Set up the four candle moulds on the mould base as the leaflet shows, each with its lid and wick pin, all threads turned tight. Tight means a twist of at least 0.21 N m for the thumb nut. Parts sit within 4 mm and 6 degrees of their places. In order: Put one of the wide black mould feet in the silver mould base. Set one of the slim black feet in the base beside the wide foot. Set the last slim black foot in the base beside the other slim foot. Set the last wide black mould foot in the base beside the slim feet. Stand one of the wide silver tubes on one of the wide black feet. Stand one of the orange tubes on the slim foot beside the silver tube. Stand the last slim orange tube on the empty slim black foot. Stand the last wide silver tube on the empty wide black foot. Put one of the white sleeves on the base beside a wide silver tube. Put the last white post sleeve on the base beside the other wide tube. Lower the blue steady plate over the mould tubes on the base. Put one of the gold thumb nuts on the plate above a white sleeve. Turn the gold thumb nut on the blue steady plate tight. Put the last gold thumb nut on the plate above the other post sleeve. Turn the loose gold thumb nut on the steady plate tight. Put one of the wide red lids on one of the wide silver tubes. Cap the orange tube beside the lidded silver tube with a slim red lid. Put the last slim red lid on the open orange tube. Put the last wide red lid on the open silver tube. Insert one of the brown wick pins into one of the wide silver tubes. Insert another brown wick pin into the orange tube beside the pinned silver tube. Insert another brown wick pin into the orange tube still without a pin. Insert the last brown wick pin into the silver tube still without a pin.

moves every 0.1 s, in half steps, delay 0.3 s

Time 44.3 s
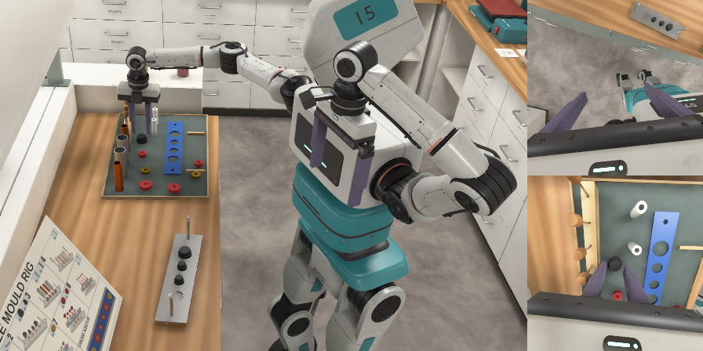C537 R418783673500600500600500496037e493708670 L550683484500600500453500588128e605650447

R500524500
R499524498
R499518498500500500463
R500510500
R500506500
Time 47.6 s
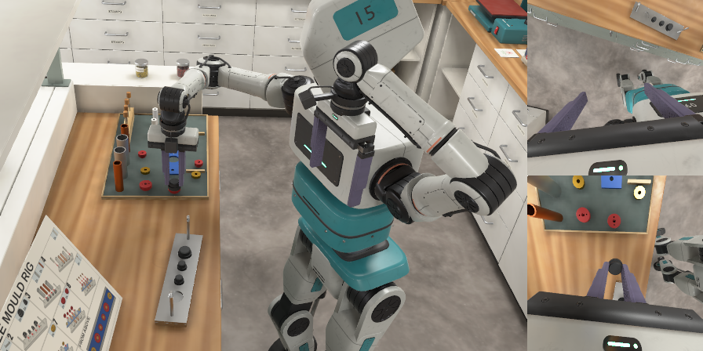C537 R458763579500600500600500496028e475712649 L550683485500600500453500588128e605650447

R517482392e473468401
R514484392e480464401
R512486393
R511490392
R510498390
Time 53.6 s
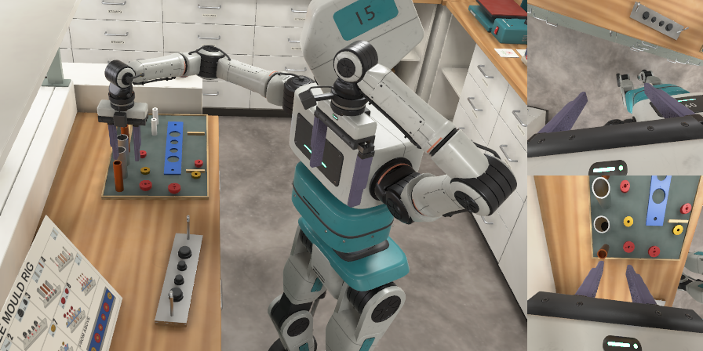C537 R420758604500600500600500496050e476704651 L550683485500600500453500588128e605650447

R477526549
R488528527
R496518511
hold
hold
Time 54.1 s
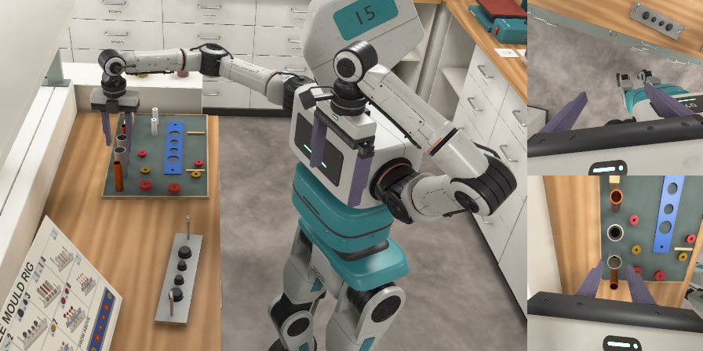C537 R411762622501600500600499497050e478704654 L550683485500600500453500588128e605650447

hold
hold
R499530498
R500554497500500500460
R502548499500500500460
R500524500500500500460
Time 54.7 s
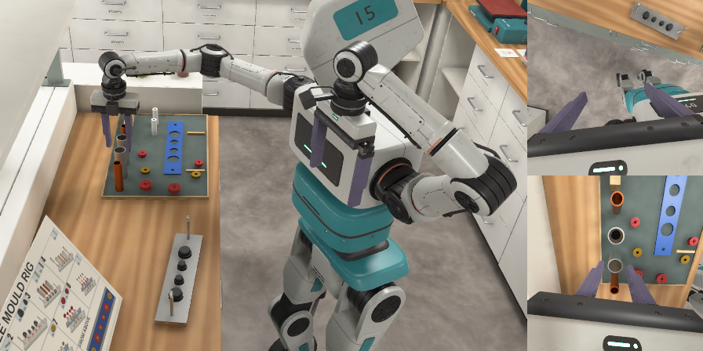C537 R411764623500600500600500496050e478704655 L550683484500600500453500588128e605650447

R500508500498500501464
R500508500
hold
hold
hold
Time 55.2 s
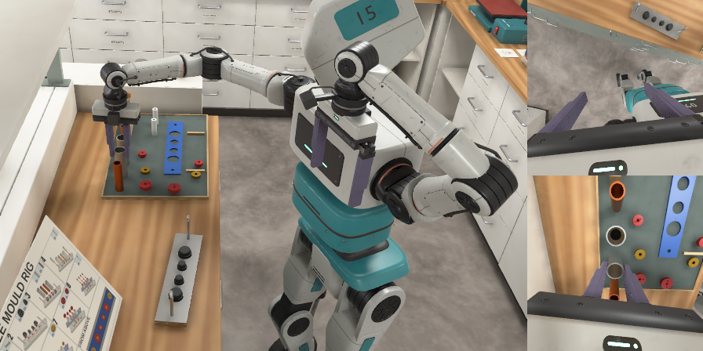C537 R411772623500600500600500496035e479707655 L551683484500600500453500588128e605650447

hold
R500484500
R500456500
R500424497
R505404493
R512400483
R521406468
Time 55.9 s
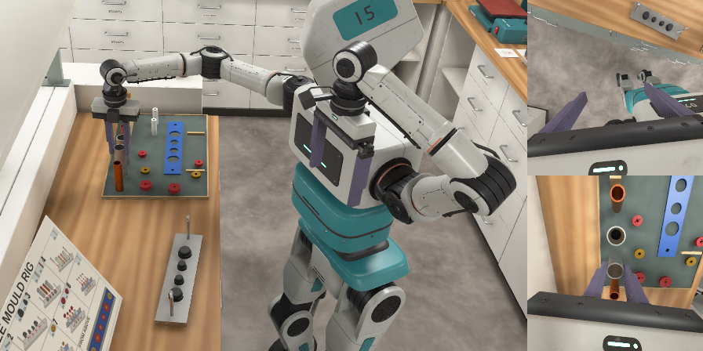C537 R411768623500600500600500496035e479706655 L550683485500600500453500588128e605650447

R533420451502500499500
R545438434
R552462421e492484486
R555482415e492488486
R559498413
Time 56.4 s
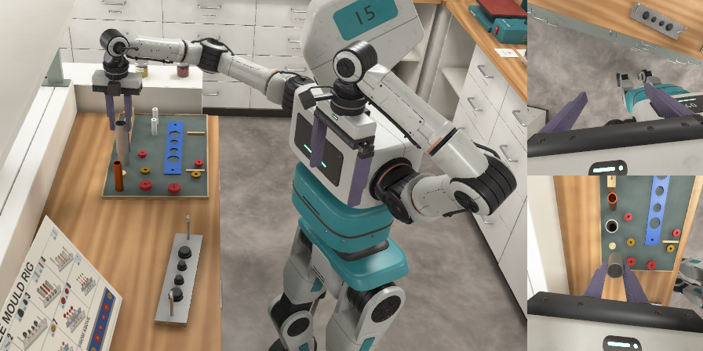C537 R416743616500600500600500496035e477699653 L550683485500600500453500588128e605650447

R559510413
R559518413
R557520414
R557522414
R557522414
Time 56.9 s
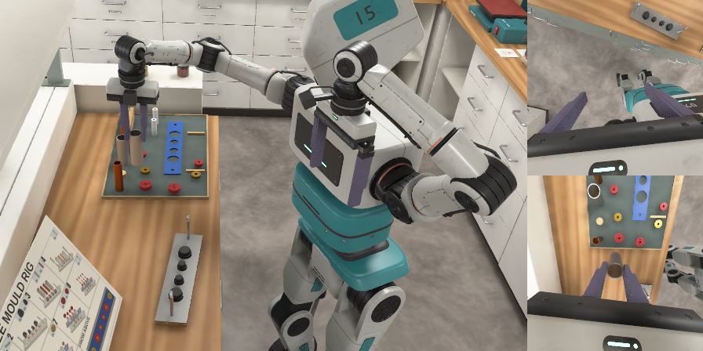C537 R431738593499600501600501496035e474697648 L550683484500600500453500588128e605650447

R557522414
R557522414e479498448
R555526415
R557528417
R557532417
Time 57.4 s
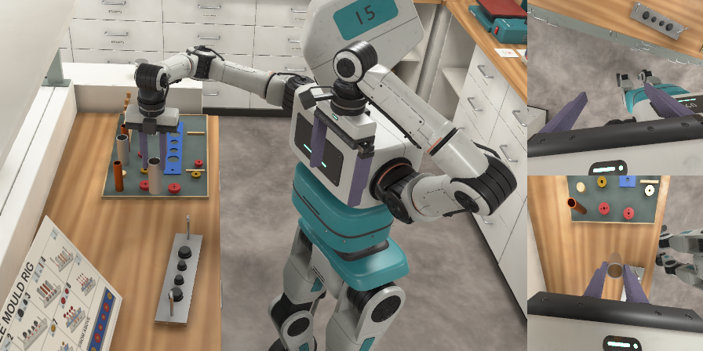C537 R447744569500600501600500496035e469699637 L550683484500600500453500588128e605650447

R552536421
R547542430
R538544442
R526542462
R514534482
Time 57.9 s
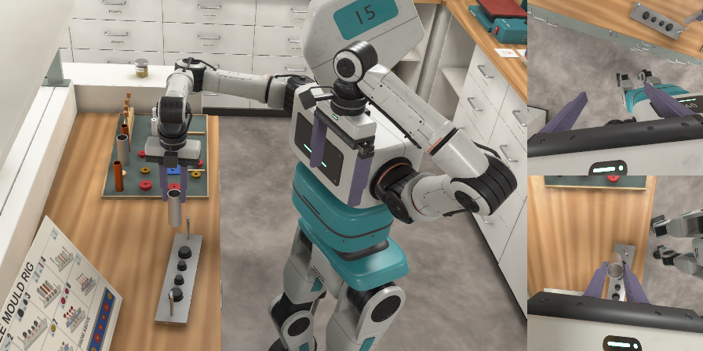C537 R463753546500600501600500496035e464701620 L550683484500600500453500588128e605650447

R505518493
R502506499
hold
hold
R498504501
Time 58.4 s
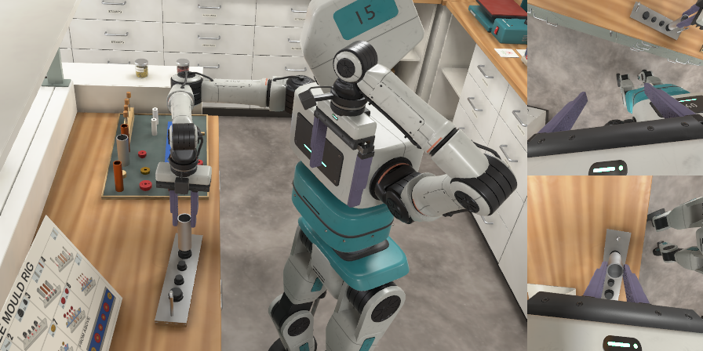C537 R469762537500600500600500496035e463705611 L550683484500600500453500588128e605650447

R497510500
R500514500
R500512500
R500512500
R500512500
R500512500
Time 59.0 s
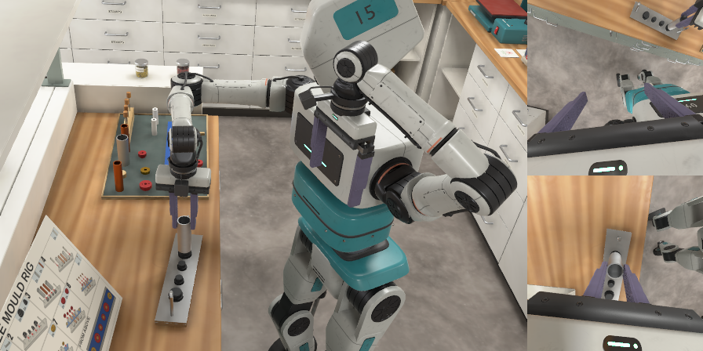C537 R469765537500600500600500496035e463706612 L550683484500600500453500588128e606650447

R500510500
hold
hold
R500502500500500500515
hold
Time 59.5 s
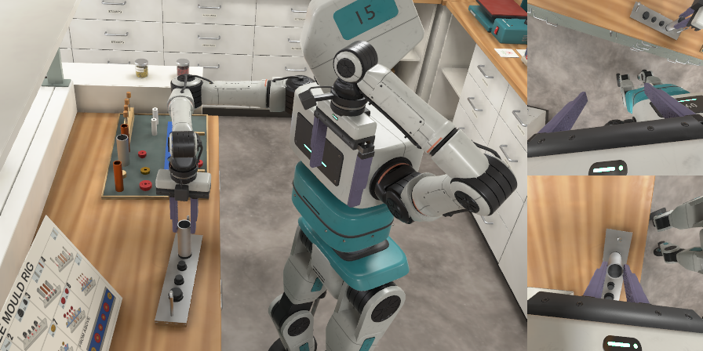C537 R469768537500600500600500496035e463708612 L550683484500600500453500588128e606650447

hold
hold
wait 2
R500474500
R500450503
R498432514
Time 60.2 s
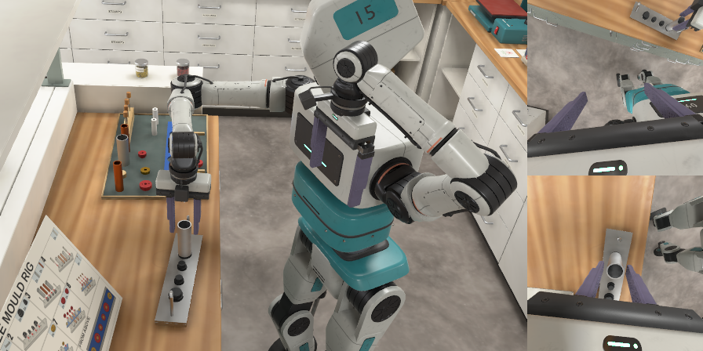C537 R469768537500600500600500496050e463708612 L550683484500600500453500588128e605650447

R493428533
R486436560
R479454583e512476577
R470474595
R465486597500500500489
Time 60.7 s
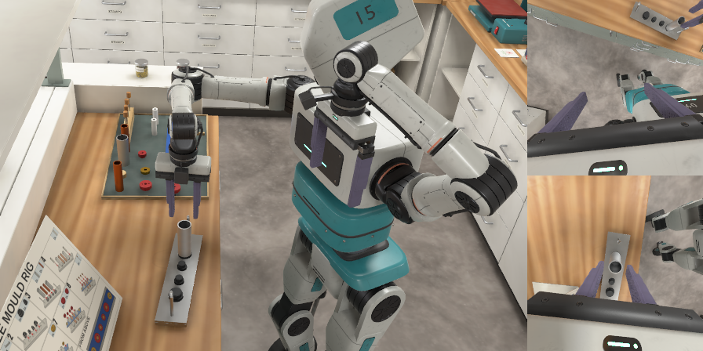C537 R468755541500600500600500496050e463702614 L550683484500600500453500588128e605650447

R458496595
R451502593
R443508589
R439510584
R432512579
